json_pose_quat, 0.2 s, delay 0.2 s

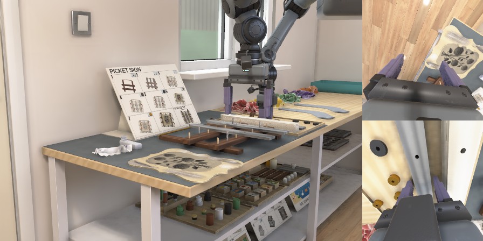R 253 -425 19, -1 0 -100, 42 91 0, 54. L 278 305 182, 0 0 -100, 98 -18 0, 94. Base. Camera 195 1369 354, 24 -95 -19, -97 -24 0
{"right": {"position": [0.253, -0.425, 0.019], "rotation": [0.003, -0.213, -0.977, 0.002], "gripper": 0.054}, "left": {"position": [0.278, 0.305, 0.182], "rotation": [0.000, -0.767, -0.642, 0.001], "gripper": 0.094}, "base": [0.000, 0.000, 0.000]}

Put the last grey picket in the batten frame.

{"right": {"position": [0.254, -0.425, 0.019], "rotation": [0.002, -0.214, -0.977, 0.001], "gripper": 0.030}}
